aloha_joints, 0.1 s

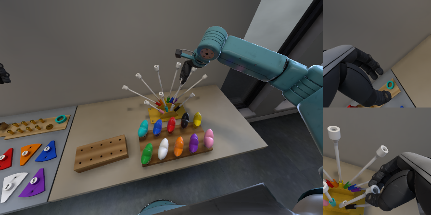R joints 82 47 -70 102 55 -81 77, 565 -222 291, 2 23 -97, 94 -34 -6, 12, tips 16 32 124, 23 58 125, 7 60 125. L joints 86 68 -51 108 74 -91 34, 488 360 421, 0 -1 -100, -100 0 0, 36, tips 15 -22 125, 24 -72 125, 6 -73 125. Torso joints 371. Base. Head -13 48. Camera 124 -18 625, 65 -15 -74, -23 -97 0
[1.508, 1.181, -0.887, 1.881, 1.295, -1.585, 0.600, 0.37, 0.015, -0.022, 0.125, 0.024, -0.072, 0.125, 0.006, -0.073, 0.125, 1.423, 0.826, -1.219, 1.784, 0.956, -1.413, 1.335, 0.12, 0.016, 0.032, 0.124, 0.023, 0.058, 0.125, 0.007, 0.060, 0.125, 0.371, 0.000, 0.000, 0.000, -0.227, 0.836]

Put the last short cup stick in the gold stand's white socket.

[1.507, 1.181, -0.888, 1.881, 1.294, -1.584, 0.600, 0.37, 0.015, -0.022, 0.125, 0.024, -0.072, 0.125, 0.006, -0.073, 0.125, 1.417, 0.813, -1.253, 1.707, 0.946, -1.358, 1.337, 0.00, 0.017, 0.046, 0.120, 0.023, 0.051, 0.122, 0.006, 0.053, 0.121, 0.371, 0.000, 0.000, 0.000, -0.227, 0.836]
